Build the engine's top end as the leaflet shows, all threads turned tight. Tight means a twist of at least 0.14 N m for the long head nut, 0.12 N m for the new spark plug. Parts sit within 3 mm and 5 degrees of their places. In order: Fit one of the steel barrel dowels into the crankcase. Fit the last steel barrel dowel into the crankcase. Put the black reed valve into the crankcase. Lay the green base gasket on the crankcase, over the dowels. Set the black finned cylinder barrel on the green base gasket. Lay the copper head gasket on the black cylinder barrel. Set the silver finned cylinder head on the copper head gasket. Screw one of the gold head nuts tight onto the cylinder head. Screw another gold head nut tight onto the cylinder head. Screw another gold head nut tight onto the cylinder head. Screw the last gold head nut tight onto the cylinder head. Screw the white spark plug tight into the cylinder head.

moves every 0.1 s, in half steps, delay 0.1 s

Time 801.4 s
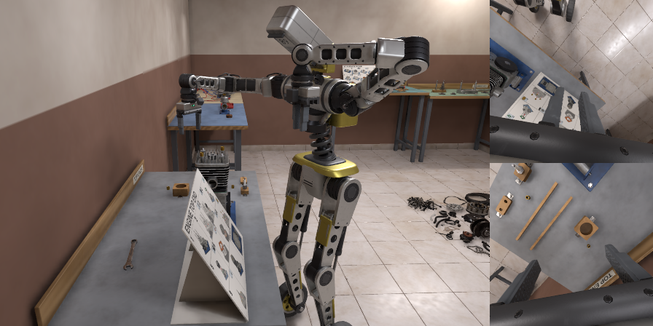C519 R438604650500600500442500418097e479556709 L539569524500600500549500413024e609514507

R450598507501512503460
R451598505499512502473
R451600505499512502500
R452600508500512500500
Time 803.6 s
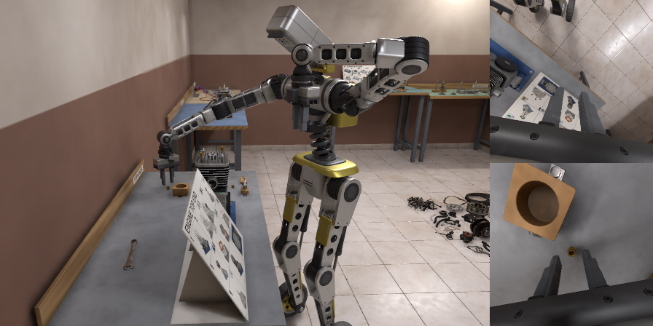C519 R409664654500600500423500436032e472581678 L539569524500600500549500413024e609514507

hold
R498516499500502500500
R498530499
R501534498500502500500
R500524500
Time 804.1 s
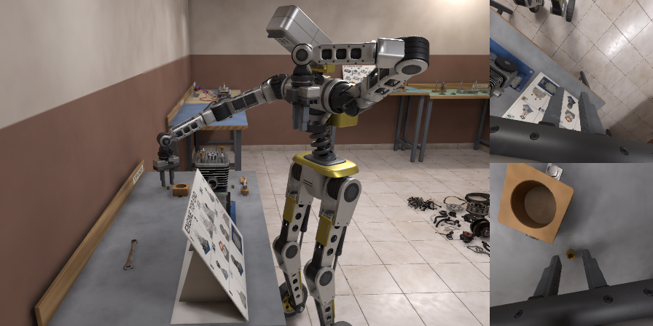C519 R409667654500600500423500436032e472583674 L539569524500600500549500413024e609514507

R500514500
hold
hold
R500498500500500500468
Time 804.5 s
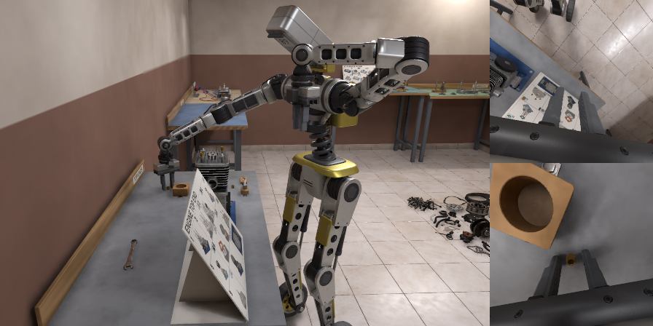C519 R409671654500600500422500437032e472585671 L539569524500600500549500413024e609514507

hold
hold
hold
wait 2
R499480497500498500500
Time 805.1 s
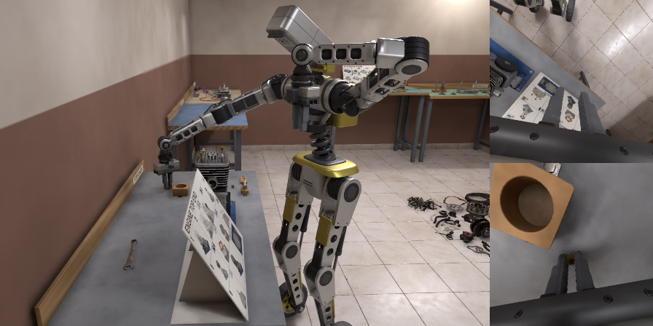C519 R409670654500600500422500437012e472584671 L539569524500600500549500413024e609514507

R503458495500494500500
R513436484501488503500
R528426470502480501500
R537420454502474501500
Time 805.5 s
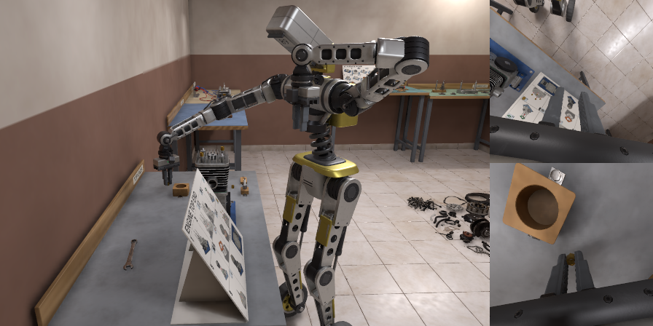C519 R410663652499600500425500433012e472580680 L539569524500600500549500413024e609514507

R542422445502472501500
R545424440502472501500
R547426437502470501500
R546430434502468501500
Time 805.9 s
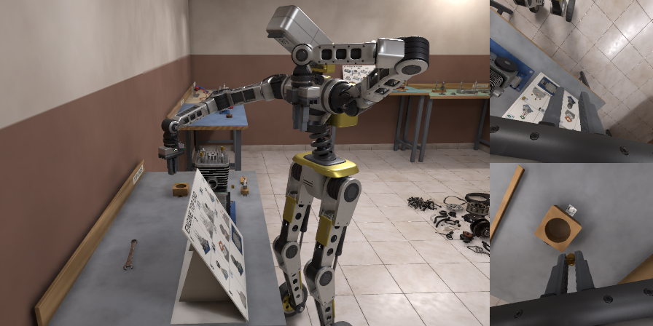C519 R419646642497600502440500420012e471572688 L539569524500600500549500413024e609514507

R547432432502466501500
R546432430501464503500
R545432431501462503500
R543434430500458500500
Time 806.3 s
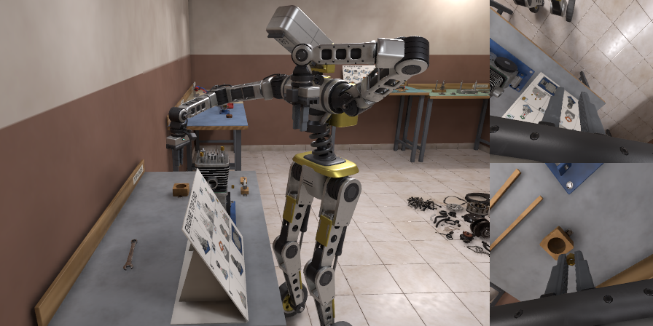C519 R429631627495600502461500408012e470567687 L539569524500600500549500413024e609514507

R543434428501456498500
R543434428500454500500
R543432428500450500500
R542432429499446497500
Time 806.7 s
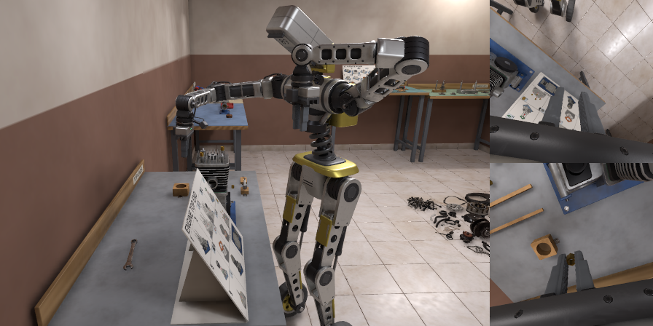C519 R438617612494600500493500400012e467562679 L539569524500600500549500413024e609514507

R543432428500446496500
R544436429501448494500
R549440429503450495500
R555456434503460495500
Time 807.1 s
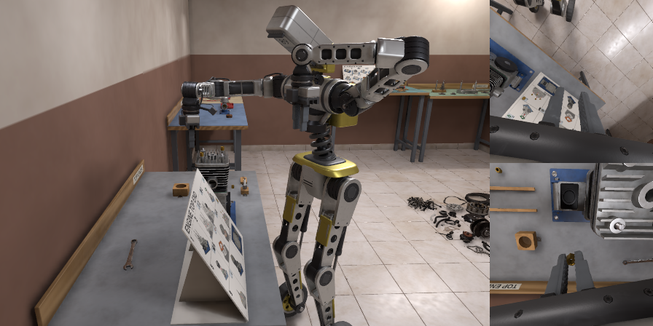C519 R447602597497600499532500405012e465556667 L539569524500600500549500413024e609514507

R554474443502472497500
R539500462501486498500
R520516481
R507518495
